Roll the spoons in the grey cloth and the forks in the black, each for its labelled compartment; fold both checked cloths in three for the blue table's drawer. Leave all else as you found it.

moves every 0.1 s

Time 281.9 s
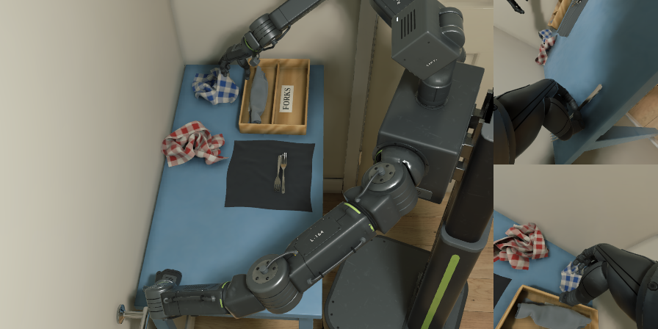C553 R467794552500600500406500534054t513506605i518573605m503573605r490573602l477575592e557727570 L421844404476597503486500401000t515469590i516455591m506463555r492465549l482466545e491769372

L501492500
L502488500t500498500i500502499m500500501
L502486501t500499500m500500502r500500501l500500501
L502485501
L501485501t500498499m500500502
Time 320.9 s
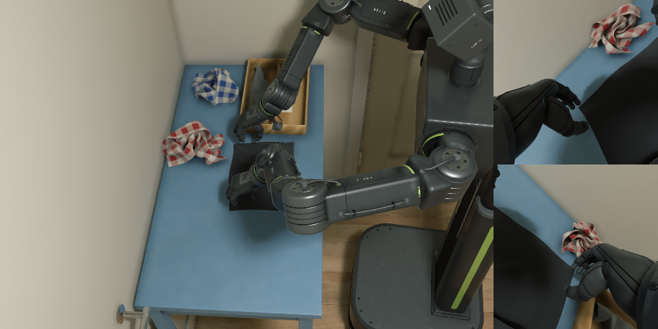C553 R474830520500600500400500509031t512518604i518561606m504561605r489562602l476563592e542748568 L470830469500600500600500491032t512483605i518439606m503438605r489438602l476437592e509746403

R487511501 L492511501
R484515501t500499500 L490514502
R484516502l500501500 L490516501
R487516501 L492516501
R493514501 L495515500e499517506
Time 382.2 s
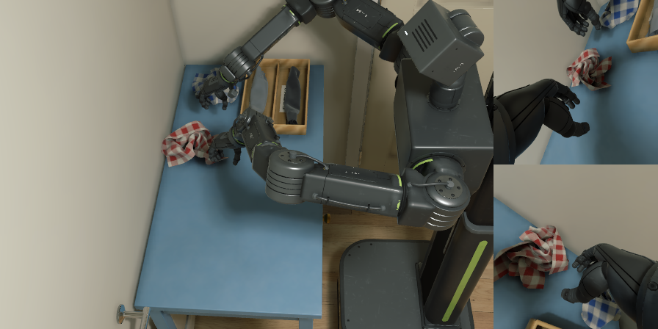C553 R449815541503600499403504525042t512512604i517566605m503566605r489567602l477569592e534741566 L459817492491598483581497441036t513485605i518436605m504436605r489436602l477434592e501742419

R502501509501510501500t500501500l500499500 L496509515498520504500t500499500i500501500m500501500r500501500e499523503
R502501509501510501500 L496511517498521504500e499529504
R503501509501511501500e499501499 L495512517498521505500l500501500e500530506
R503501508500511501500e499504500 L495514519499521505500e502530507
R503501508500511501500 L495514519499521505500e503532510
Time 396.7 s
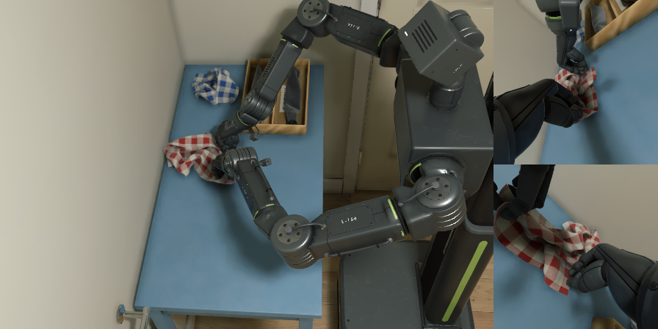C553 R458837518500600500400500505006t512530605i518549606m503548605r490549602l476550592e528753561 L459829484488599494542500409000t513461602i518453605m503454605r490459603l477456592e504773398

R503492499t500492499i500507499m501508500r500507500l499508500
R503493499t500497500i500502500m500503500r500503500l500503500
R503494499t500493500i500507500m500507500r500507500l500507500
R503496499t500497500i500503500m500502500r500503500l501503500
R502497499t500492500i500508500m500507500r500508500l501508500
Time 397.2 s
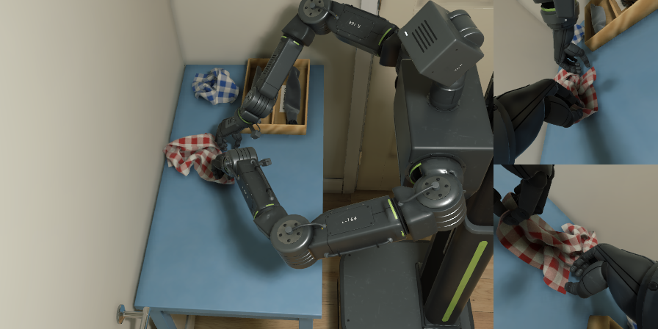C553 R459835517500600500400500505020t512523605i518555605m504555605r489556602l477558592e528751562 L459829484488599494542500409000t513461602i518453605m503454605r490459603l477456592e504773398

R502498499t500493500i500507500m500507500r500507500l500507500
hold
hold
hold
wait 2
R499502498500497502500i500499500m500499500r500499500l500499500
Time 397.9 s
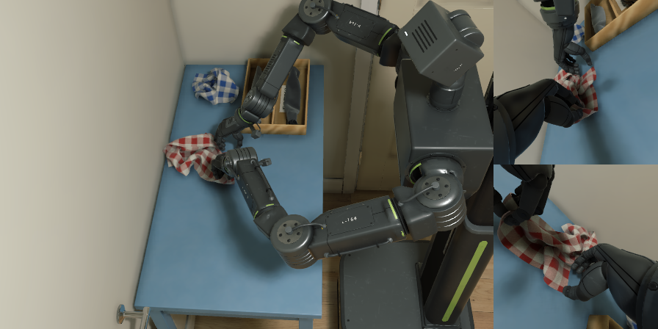C553 R459835517500600500400500505033t512517605i518562606m503562605r489563602l477564592e528751562 L459829484488599494542500409000t513461602i518453605m503454605r490459603l477456592e504773398

R498505496500494503500t500501500m500498500r500498500
R496508495500492504500
R496511495500491504500i500499500m500499500
R497512497
R499512498
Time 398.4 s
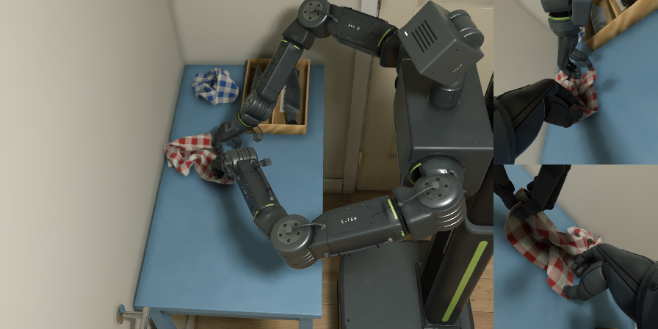C553 R457839516496600500400496495031t512518605i518561605m503560605r489561602l476563592e528754561 L459829484488599494542500409000t513461602i518453605m503454605r490459603l477456592e504773398

R501510499500499501500
R501507499
R501504499
hold
Rt501500500
hold
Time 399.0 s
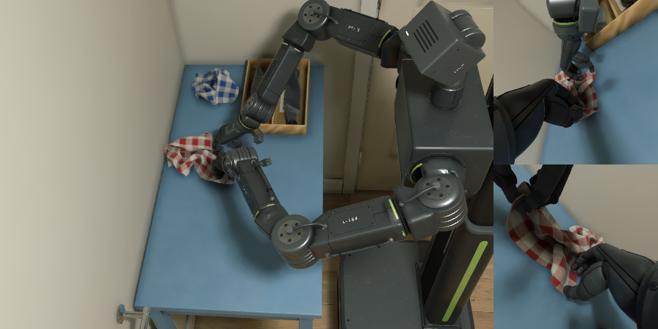C553 R457841516495600499400495495030t512518604i518560605m503560605r489561602l476563592e528756561 L459829484488599494542500409000t513461602i518453605m503454605r490459603l477456592e504773398

hold
Rt501504500i500498500m500499500r500496500l500495500
Rt501512498i500493499m500497499r500494500l500493500
Rt502519495i499490497m500495498
Rt502519494i499489497m500494498r500496500l501496500
Rt501508498i500494499m500497500r500496500l501496500
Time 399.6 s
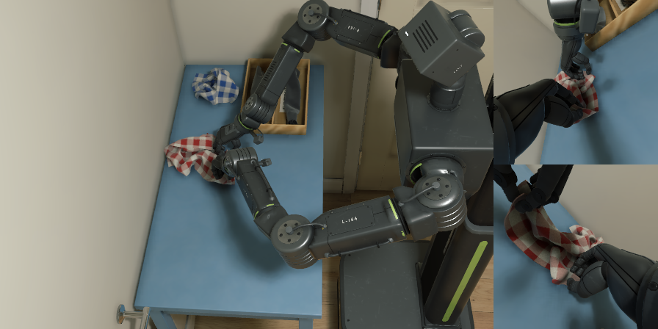C553 R457841516495600499400495495008t514533601i517552603m503555603r489555602l477557592e528756561 L459829484488599494542500409000t513461602i518453605m503454605r490459603l477456592e504773398

Rt500498502i500499501
Rt499493503r500497500l500497500
Rt499493503m500500501r500497500l500497500
Ri500501501r500499500l500499500
Rt500494502i500503501m500501501r500502500l500502500
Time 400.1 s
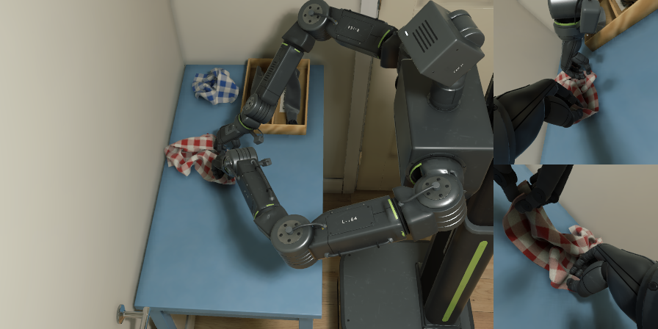C553 R457841516495600499400495495010t513530603i517551604m503554605r489551602l477552592e528756561 L459829484488599494542500409000t513461602i518453605m503454605r490459603l477456592e504773398

Rt500492502i501505501m500503501r500506500l500506500
Rt500491502i501506501r500507500l500506500
Rt500491502i501506501l500505500
Rt499491502i500505501m500502500
Ri500502501m500499500r500499500l500500499
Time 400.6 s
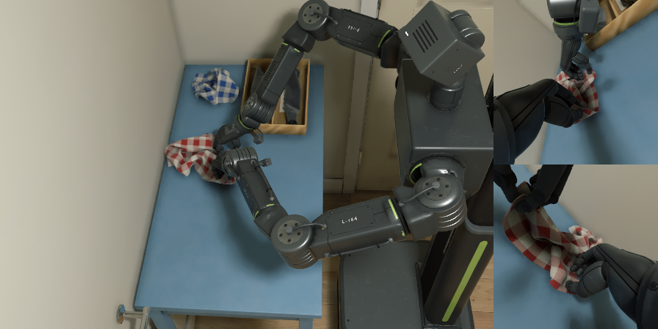C553 R457841516495600499400495495019t513526604i518557606m503557605r489558602l477559592e528756561 L459829484488599494542500409000t513461602i518453605m503454605r490459603l477456592e504773398

hold
Rt500498501i500499500m500499500r500495500l500495500
Rt501508498i500495498m500498499r500494500l500494500
Rt501515495i500491497m500496498
Rt502517494i500491497m500496498
Rt502513495i499492498m500496499
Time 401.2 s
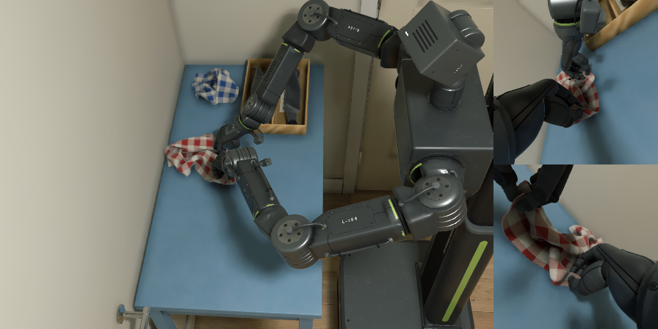C553 R457841516495600499400495495002t513537601i518551603m504553604r489551602l477553591e528756561 L459829484488599494542500409000t513461602i518453605m503454605r490459603l477456592e504773398

Rr500499500
Rt501507497m500498500l500499500
Ri500494498r500498500l500498500
Rt501508497i500493498m500498500
hold
Rm500498499r500499500
Rt501509496i500492498m500497499r500499500l500499500
hold
Rr500499500
Ri499491497r500499500l500499500
Rt501510496
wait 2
Rr500499500l500499500
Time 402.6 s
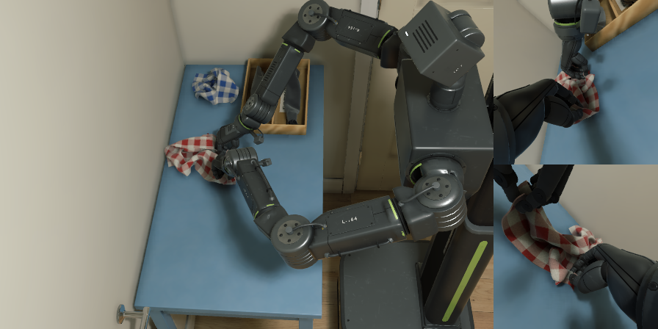C553 R457841516495600499400495495000t513539601i517550604m503549604r490547602l477548591e528757561 L459829484488599494542500409000t513461602i518453605m503454605r490459603l477456592e504773398

Rm500497499
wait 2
R502496500500501500500 L500496497500498500500
R502490500500502500500 L500492494501495499500
R502481500500503500500i500490497 L499487490501492498500
R502473499501503500500 L500483487502490497500
R503469498501503500500t502510495 L500480485502490498500
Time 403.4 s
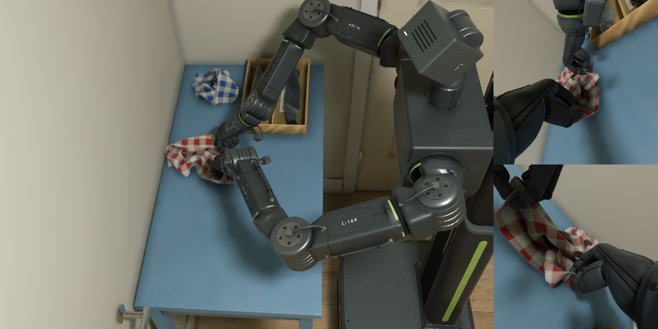C553 R457836516494600500400494497000t513539601i517550605m503548603r490546602l477548591e529754562 L459825482490599494549500413000t513461602i518453605m503454605r490459603l477456592e503772395

R503469498r500499500l500499500 L500480484503489499500
R503470497500502501500e503482503 L499479484503488500500
R503469496500502502500 L499478483504488500500
R504469495500502503500 L498476483504487500500
R504468495500501503500 L498476481504487501500
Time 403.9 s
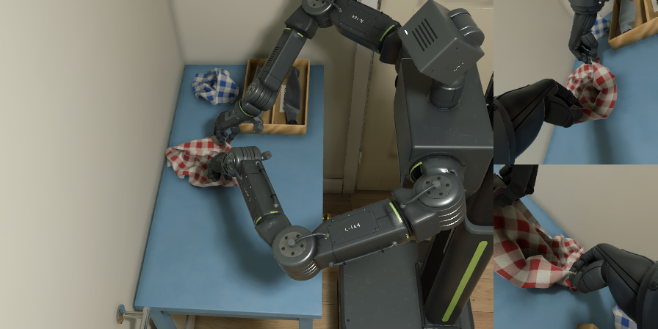C553 R458824515492600500400492501000t513539601i518550605m503548603r490545602l477547591e531746564 L458816475491600498563504422000t513461602i518453605m503454605r490459603l477456592e504769388

R504467494500501504500 L498474482505486501500
R503466494500501504500 L498474481505486502500
R503466493500501504500 L498473481505486502500e502491483
R503466492500501504500e503485500 L499473480504487502500
R503466492500501504500 L498472480504488502500
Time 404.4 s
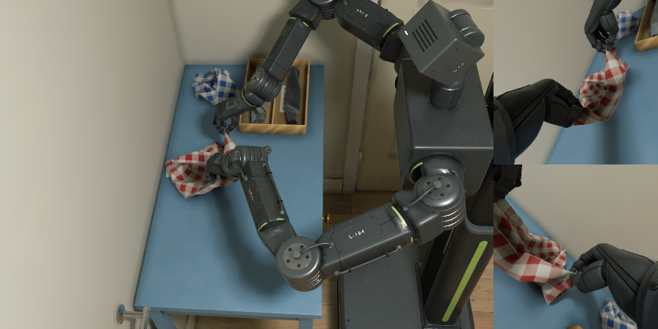C553 R459810513487599500401487502000t513539601i518550605m503548603r490545602l477547591e534741566 L457806468489599503577510437000t513461602i518453605m503454605r490459603l477456592e505766380

R502465492500502505500 L498472481504488502500
R501465491500502505500 L497470481504488503500
R499463490500502506500 L497469480503488504500
R498461488501501506500 L496465479503488506500
R497459486501501507500 L495463478504488507500
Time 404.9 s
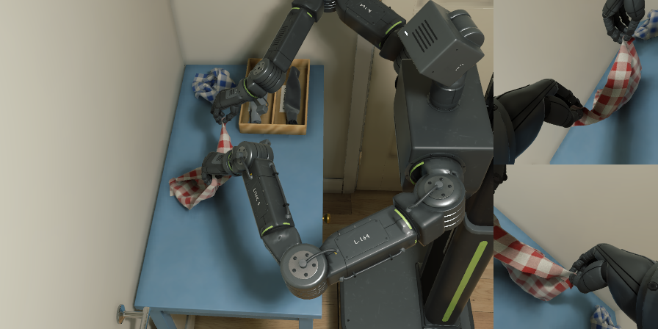C553 R458795509479598501402479504000t513539601i518550605m503548603r490545602l477547591e535735566 L455793460483598506586518452000t513462602i518453605m503454605r490459603l477456592e507762374

R496457483501501508500 L494460477504488508500m500502499
R496456482501502508500e495481489 L494459477505488508500t500496498e504483486
R495455481500502508500e495480487 L493458477504488508500t501494498i499507498e505475486
R495457481500502508500e495480487 L493459477504488509500t500496498i499506498e505472487
R494459482500501508500e496488492 L493461479504489509500t500497499i499505498e505470488
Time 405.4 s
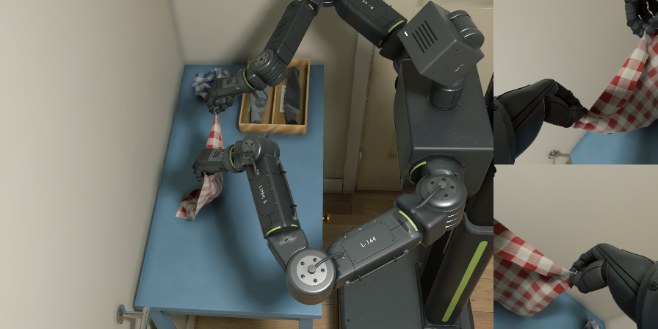C553 R456777502468595502405468507000t513539601i518550605m503548603r490545602l477547591e533727562 L451776450470595508590531469000t513462602i518453605m503454604r490459603l477456592e509754368

R494462483501501508500e494485487 L494464481503490508500e506473490
R495467485501501507500e495486487 L495468484503491507500e505474492
R496472487501501506500 L496473486502492506500e505476494
R498479490500501505500 L497479489502494505500
R499485493 L498485492501496503500
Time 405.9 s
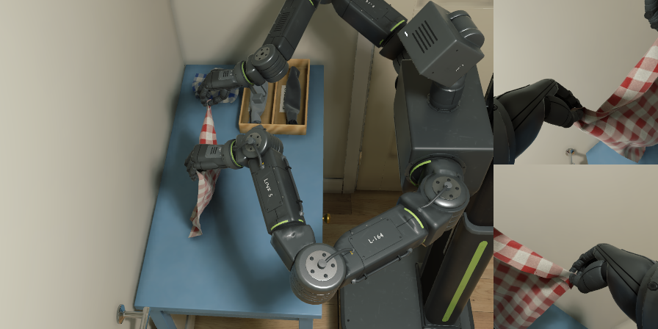C553 R453763496460591504409459507000t513539601i518550605m503548603r490545602l477547591e532721557 L449763443460591508590541482000t513462602i518453605m503455604r490459603l477456592e512743364

L499492496
R500496499500500501500 L500496498500499501500
hold
R501499500
hold
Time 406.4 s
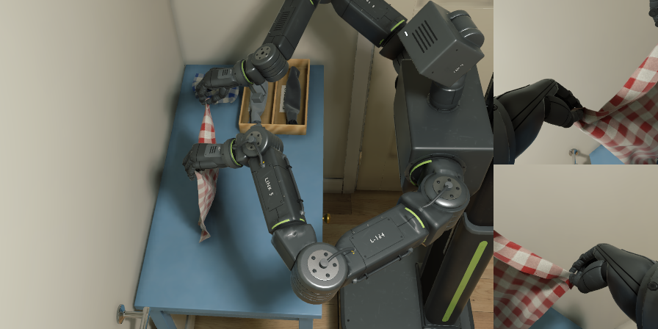C553 R453761495458591504410458508000t513539601i518550605m503548603r490545602l477547591e531721556 L448761442458591507589542484000t513462602i518453605m503455604r490459603l477456592e512742364

hold
hold
hold
R501500501 L501500502
hold
hold
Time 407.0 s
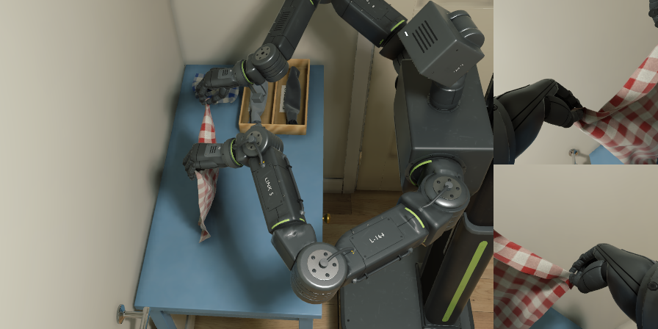C553 R453761495458591504410458508000t513539601i518550605m503548603r490545602l477547591e531721557 L448761443458591507589542484000t513462602i518453605m503455604r490459603l477456592e512742364

hold
hold
R497499503500500501500 L497498500500499501500
R492498506500500502500 L492498500500498502500
R484498510500500503500 L484498501501497503500
R478498514501500504500 L477498502501496504500
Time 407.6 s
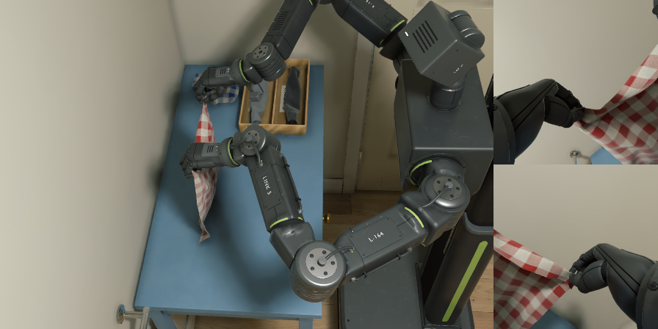C553 R450761496456590504410456508000t513539601i518550605m503548603r490545602l477547591e531722557 L445761443457590507589544486000t513462602i518453605m503455604r490459603l477456592e511743365

R474498516501500505500 L473498501501495505500
R474497516501500505500 L472497501500495505500t501495499
R478497514500500505500 L477497501500496505500t501493498i500506498m501502499
R484497510500500504500 L483497501500497504500t501491496i499508497m501503499e495499510
R491498506 L491498500t501489495i499509497
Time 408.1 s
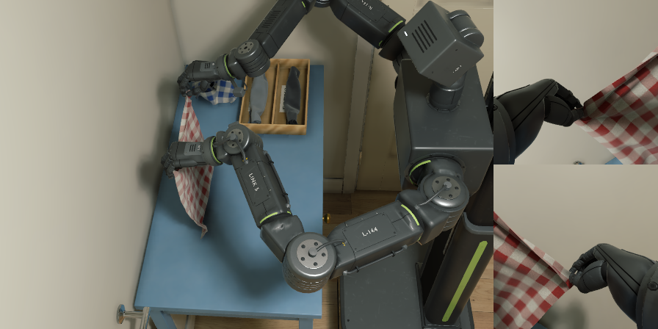C553 R439760502451587504413451507000t513539601i518550605m503548603r490545602l477547591e530724557 L434760444451587504587549491000t514461603i518453605m504454605r490459603l477456592e508744371

R497498503 Lt501488494i499510496m500504498l500501500
Ri499490497 Lt501486493i499511496m500504498
hold
Rt501511495
Lm500504498
